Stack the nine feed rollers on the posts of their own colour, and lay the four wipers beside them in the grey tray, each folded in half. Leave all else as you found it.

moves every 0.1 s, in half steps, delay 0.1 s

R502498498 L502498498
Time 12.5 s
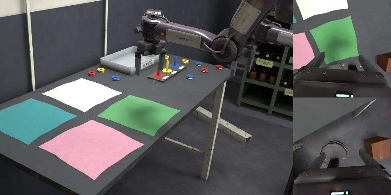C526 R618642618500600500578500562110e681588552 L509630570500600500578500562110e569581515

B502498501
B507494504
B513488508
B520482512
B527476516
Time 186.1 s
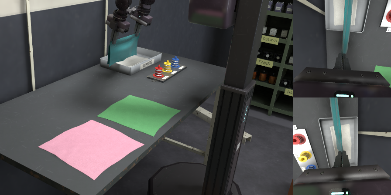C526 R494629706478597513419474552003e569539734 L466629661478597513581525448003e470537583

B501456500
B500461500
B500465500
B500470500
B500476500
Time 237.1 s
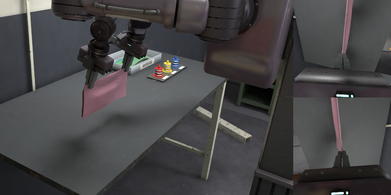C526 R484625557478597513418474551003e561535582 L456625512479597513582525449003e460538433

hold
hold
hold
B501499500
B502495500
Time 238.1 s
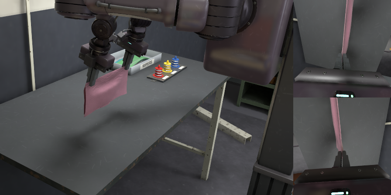C526 R485625564478597513418474551003e562535590 L457625519479597513582525449003e461538440

L504498501 B517462501
B519458501
B521454502
B522450501
B524446501
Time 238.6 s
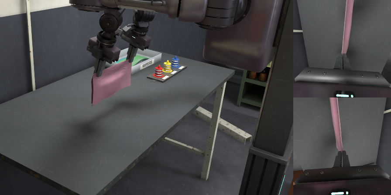C526 R488625587478597513418474551003e564535613 L460625542479597513583525449003e465538463

B525443501
B527440502
B528438502
B528436502
B528436502
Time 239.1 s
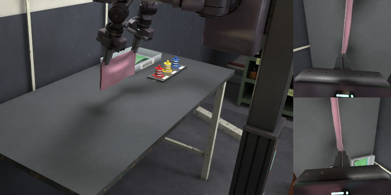C526 R492625622478597513418474550003e568535648 L465625576478597513583525450003e470538497

B529435502
B529435502
B529435501
B528436501
B528437502
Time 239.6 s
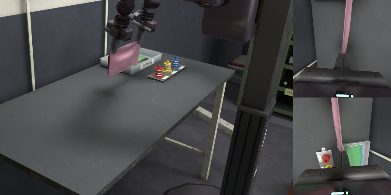C526 R496625660478597513417474550003e573535686 L469625614478597513583525450003e475538535

B527439502
B526442502
B524445501
B523448501
B522451501
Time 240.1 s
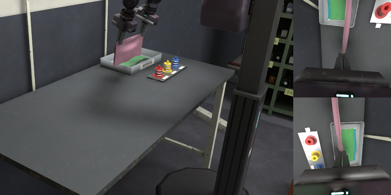C526 R500625696477597512417474549003e577535722 L474625649478597512584525451003e480538570

B520456502
B517460501
B515465501
B513470501
B511475501
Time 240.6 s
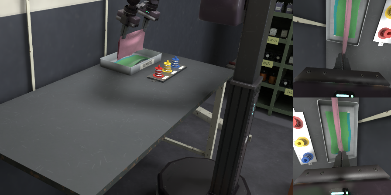C526 R503625721477597512417474549003e579535748 L476625675478597512584525451003e483538595

B509481501
B506487500
B504492500
hold
hold
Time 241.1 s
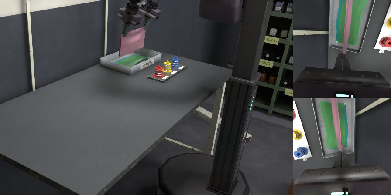C526 R504625731477597512417474549003e580535758 L477625685478597512584525451003e484538605

hold
hold
hold
hold
hold
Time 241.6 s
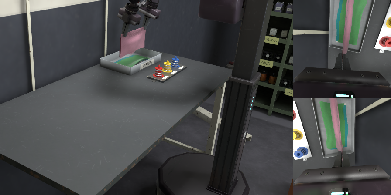C526 R504625731477597512417474549003e580535758 L477625684478597512584525452003e484538605

hold
hold
hold
hold
hold
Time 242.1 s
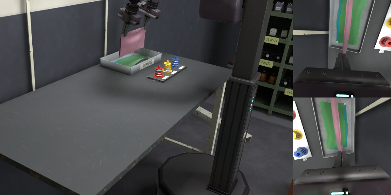C526 R504625731477597512417474549003e580535758 L477625684478597512584525452003e484538606

hold
hold
hold
hold
hold
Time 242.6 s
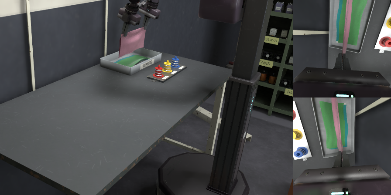C526 R504625731477597512417474549003e580535758 L477625685478597512584525452003e484538606

hold
R490500513502500500500 L488498512502502502500
R480500526504500501500 L476500527504502503500
R475502533504502503500 L471504534503502505500
R473506535503504505500 L468504538503502506500
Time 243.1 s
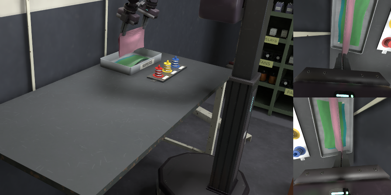C526 R502625734477596514417473549003e579535758 L475625687477596514583526451003e484538607

R473508535505504509500 L466506538503502508500
R471510534507502511500 L466512538505504511500
R469518536506502513500 L464520537508504513500
R465526533510502518500 L461526535510502516500
R468538526512500518500 L466536526512500518500
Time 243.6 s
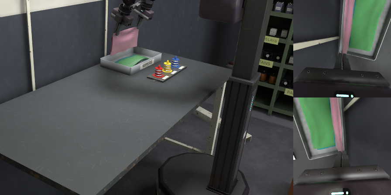C526 R493628744470594518421465549003e578537758 L465629699470594518579535450003e486541615

R475544517512500518500e493524495 L476546515511500520500e505524511
R487544506510500516500 L487544506510500516500
R498540498506500513500 L498540498509500511500
R509536493505500511500 L507536493507500509500
R516532490505500509500 L516532488505500509500
